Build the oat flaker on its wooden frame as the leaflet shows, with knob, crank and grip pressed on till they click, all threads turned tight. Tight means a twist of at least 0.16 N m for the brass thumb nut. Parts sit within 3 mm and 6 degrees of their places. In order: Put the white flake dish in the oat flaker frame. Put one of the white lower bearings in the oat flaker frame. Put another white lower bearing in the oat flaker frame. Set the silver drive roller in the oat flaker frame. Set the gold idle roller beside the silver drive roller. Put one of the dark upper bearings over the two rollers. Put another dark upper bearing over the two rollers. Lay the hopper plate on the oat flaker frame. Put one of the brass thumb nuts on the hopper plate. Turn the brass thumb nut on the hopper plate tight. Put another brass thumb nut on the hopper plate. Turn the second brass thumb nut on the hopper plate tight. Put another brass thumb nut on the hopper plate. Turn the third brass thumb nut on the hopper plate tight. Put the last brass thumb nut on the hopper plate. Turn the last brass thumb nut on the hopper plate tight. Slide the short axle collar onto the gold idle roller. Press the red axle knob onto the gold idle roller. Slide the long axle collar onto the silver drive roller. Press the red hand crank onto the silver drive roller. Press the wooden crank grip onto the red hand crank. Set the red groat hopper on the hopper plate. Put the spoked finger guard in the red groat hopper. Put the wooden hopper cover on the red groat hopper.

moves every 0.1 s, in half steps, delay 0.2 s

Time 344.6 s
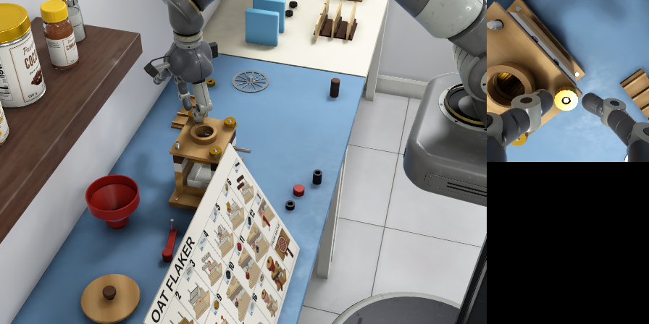C543 R469733548500600500434500575031t500472676i530625657m500526678r470625657e536604507

R500500500500388500500
R498498501500388500500
R500498500500388500500
R500500500500386500500
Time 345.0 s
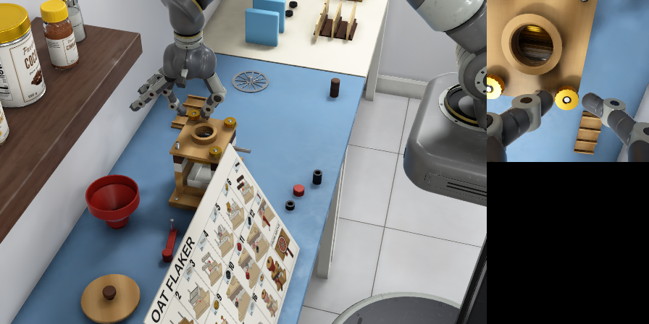C543 R469733548499600500400499497031t500472676i530625657m500526678r470625657e539602515

R500502500502386499500
R500500500502388499500
R502500499499388498500
R502500499497390499500
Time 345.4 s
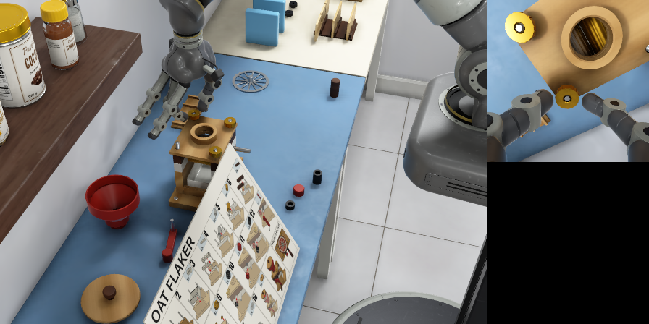C543 R469733548500600501438500421031t500472676i530625657m500526678r470625657e542601524

R501500502497390499500e510504534
R500500500497392499500
R499500498498394501500
R498502501498392501500
